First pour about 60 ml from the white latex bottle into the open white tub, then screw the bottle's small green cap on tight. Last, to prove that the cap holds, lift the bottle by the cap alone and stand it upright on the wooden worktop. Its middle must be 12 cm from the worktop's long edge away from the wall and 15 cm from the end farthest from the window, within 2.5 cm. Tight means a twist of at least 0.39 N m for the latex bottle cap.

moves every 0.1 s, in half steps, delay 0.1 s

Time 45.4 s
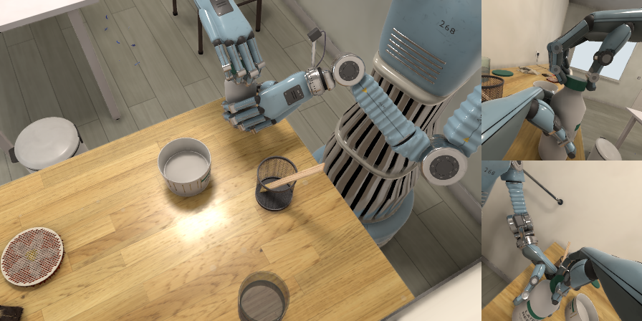C559 R497656404500600500551500414038t516562628i525617627m506618627r489611623l472615606e508604500 L498682404442558557570500571073t516459628i525371628m506368627r489371622l473372606e608690368

R500500500500514500500t501517497i499485498m500488499r500498500l500497500
R500500500500536500500r500495500l500494500
R501500501501550501500t501517497i498484498m500487498
R501502501501558501500t501519496i498483497e532474547
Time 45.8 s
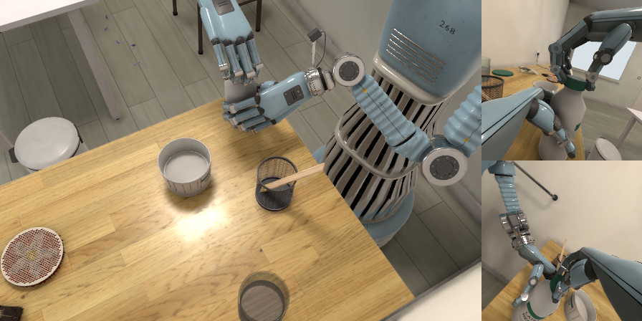C559 R497656404500600500539500408035t516564628i525615627m506617628r489609623l472612606e509603504 L498682404442558557570500571073t516459628i525371628m506368627r489371622l473372606e608690368

R501502501500562500500t501521495i498482497m500486497
R501502501500560500500t501523495i498481497
R503502500500556500500
R503502500500554500500
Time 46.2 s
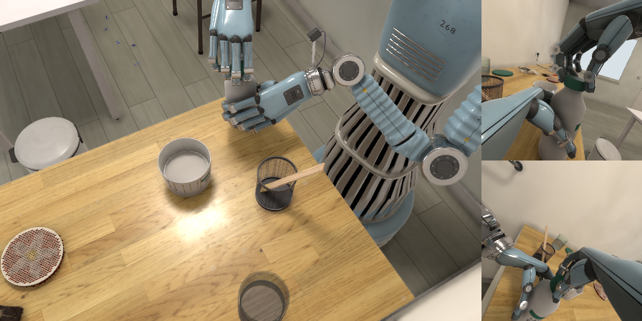C559 R498656405500600500495500400035t516565627i526615627m506617628r489607623l472609606e516599513 L498682404442558557570500571073t516459628i525371628m506368627r489371622l473372606e608690368

R503502500501552499500
R501502499501556499500
R500502497500566500500e483484461
R500502497500572500500
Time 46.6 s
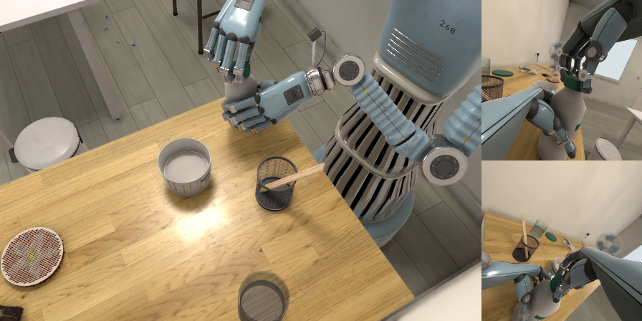C559 R498656404500600500455500411034t516565627i526615628m506617628r489607623l472609606e516597513 L498682405442559557570500571073t516459628i525371628m506368627r489371622l473372606e608690368

R500502497503582500500e464470397
R500502497503592500500
R502500496501584501500e477466360 Lt499484501m500509498
R502500496503564500500 L501500499
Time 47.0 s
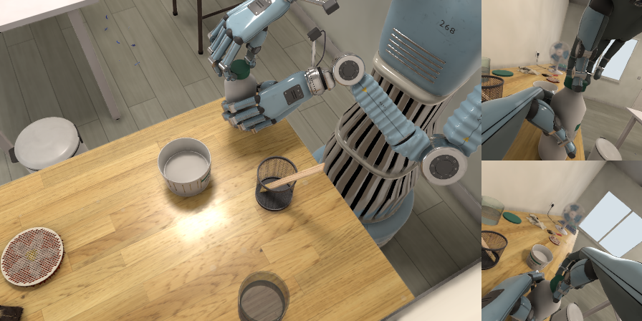C559 R498656404500600499411500455034t516565627i526615628m506617628r489607623l472609606e510591492 L498682405442559557570500571073t516459628i525371628m506368627r489371622l473372606e608690368

R500500500503548500500t503522496m500485497
R501500501501538499500
R501500499501530499500
R501500499503526500500
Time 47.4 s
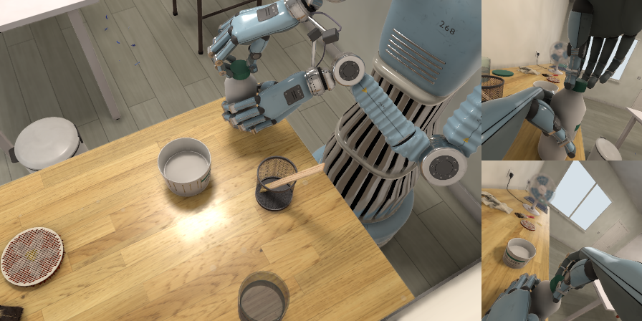C559 R498656403500600499400500491034t516565627i526615628m506617628r489607623l472609606e508588472 L498682404442559557570500571072t516458629i525371628m506368627r489370622l473372606e608690368

R500500500500526500500
R500500500500524500500
R500500500500522500500e511486468
R500500500500522500500e517476468
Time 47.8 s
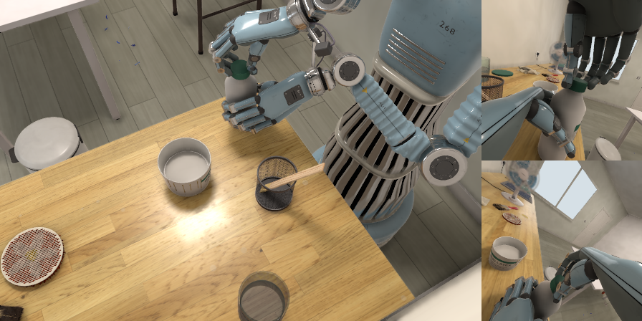C559 R498656403500600500401500514034t515565628i526615628m507617628r489607623l472609606e509588464 L498682404442558557571500571072t515458629i525371628m506368627r489370622l473372606e608690368

R500500500501524499500t506522495r500496499e518476467
R500500500501524499500e518480467
R501500501501520499500e517484474
R500500500500498500500e498500504 L500500500500500500500t503485501
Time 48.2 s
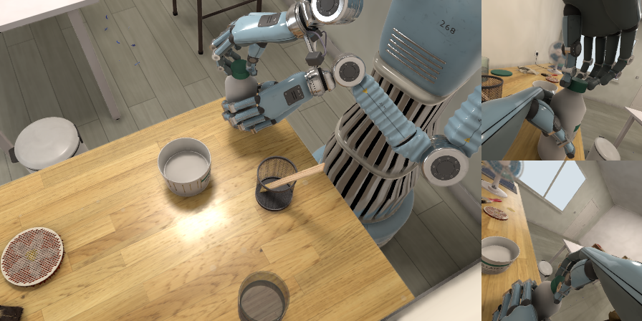C559 R498656403500600500404500530034t513565627i526613628m507617628r489606622l472609606e513583457 L498682405443558558571500570072t514458629i525371628m507368627r489370622l473372606e608690367

Re491510511
hold
Rt508523496r500498500
hold
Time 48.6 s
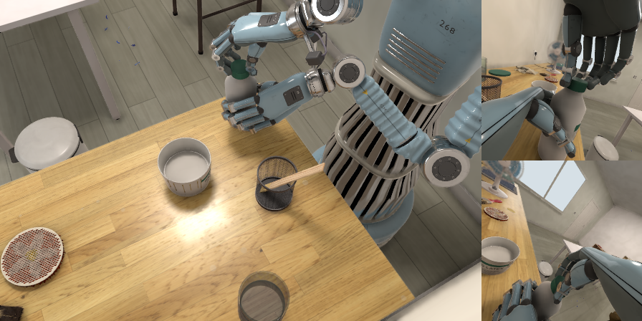C559 R498656403499600500404499527034t514565627i526613628m507617628r488606622l472609606e512583458 L498682405444558559572500569071t515457629i525371628m507368627r489370622l473372606e609689367

Lt501489500i499511499m500507499r500503500
Lt500496500i500504500m500503500r500501500
Lt500500501i500499500m500499500r500499500l500499500
Lt500500501i500497500m500497500r500497500l500497500
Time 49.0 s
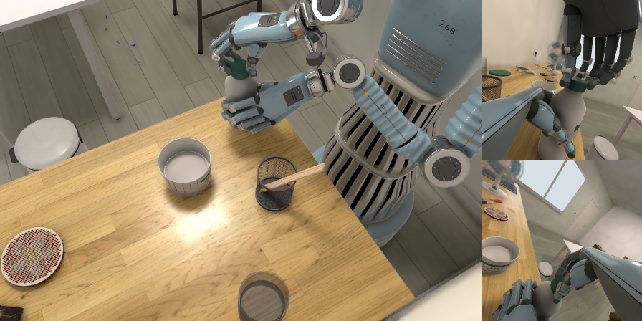C559 R498656403499600500404499527033t515565628i526613628m507617628r488606622l472609606e512583458 L498682405444558559572500569072t515458629i525371628m507368627r489370622l473372606e609689367

Lt501503500i500496500m500496500r500496500l500494500
Rt506522495i497482496r501500500 Lt501513498i499478499m500482500r500480500l500480500
Ri497481495r500502500 Lt501518497i499476498m500483500r500481500l499475496
Rt502519496i497483496m500487497 Lt501514498i499486499m500489500l500486498
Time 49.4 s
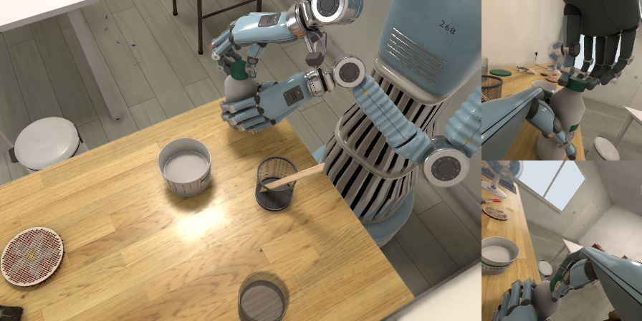C559 R498656403499600500404499528033t520565628i526614628m506616628r489604622l472609606e512583458 L498682404443558558572500570087t516463629i525361628m507359628r489361623l472361607e608689367

Rt501515497i498485497m500489497r499500500 Lt500505499i500499500l500495498
Rr500498500 Lt500499500l501501501
Rt500516497 Li500502500
Rr501500500 Lt500500499
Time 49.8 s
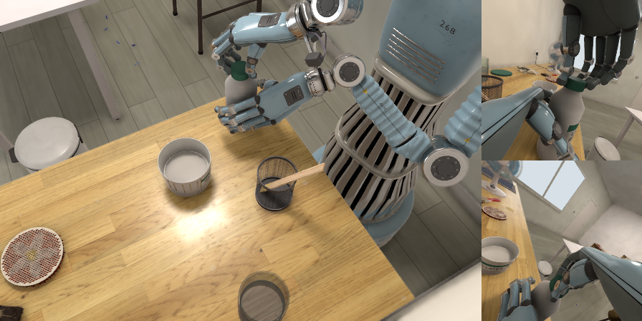C559 R498656403500600500404500529035t520564628i525615628m506616628r488605622l472609606e512583458 L498682404443558558571500570108t516475627i525348627m507348627r489348622l472345604e608690367

Lt500499499
hold
hold
L506496495
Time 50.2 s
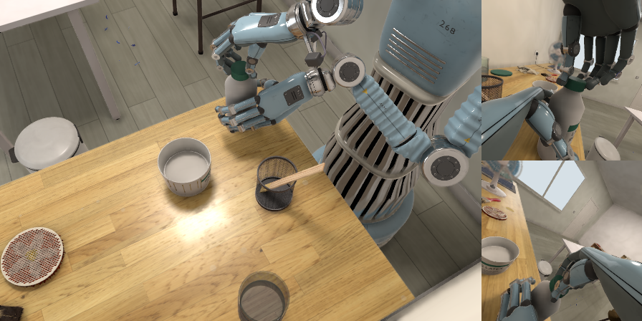C559 R498656403500600500404500529035t520564628i525614628m506616628r489605622l472609606e512583458 L498682404443558558571500570108t516473626i525349627m507348627r489348622l472346605e608690367

Rt499517497i498486497 L515494486t500501500
L526492476
L540488466501500501500
R501492501 L554490470505498506500e556508475
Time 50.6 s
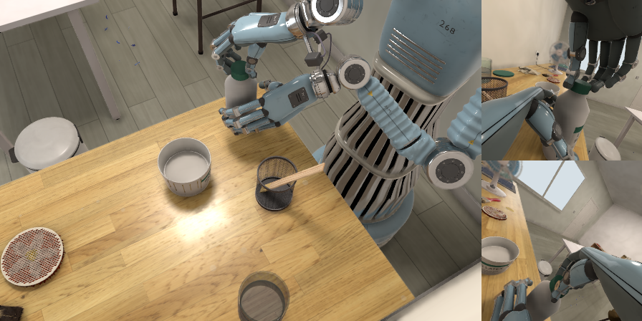C559 R498656403500600500404500529035t519564628i525615628m506616628r489605622l472609606e512583458 L501681401443558558571500570108t516473626i525349627m507348627r489348622l472346605e611690365

R501480501 L563494477510496510500
R501462499t500518497i498485497e511478509 L568500494514494515500
R500446494t500519496i498484496m500488497e524460508 L572504510518492519500
R498434486t500521496i498483496e527460502 L569506515519492521500
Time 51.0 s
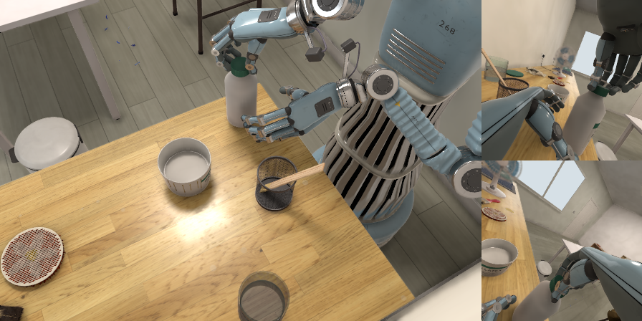C559 R498653403500600500404500529035t519564628i525614628m506616628r489605622l472609606e514581459 L512679396438552559570500572108t516473626i525349627m507348627r489348622l472346605e627694363

R495432474t500523495i498481496m501487497e521472494 L560506518518494519500
R492454456e517486474 L542506516514496515500
R489480444r500499500e513498455 L525504509508498509500
R488512443501500504500 L511502503
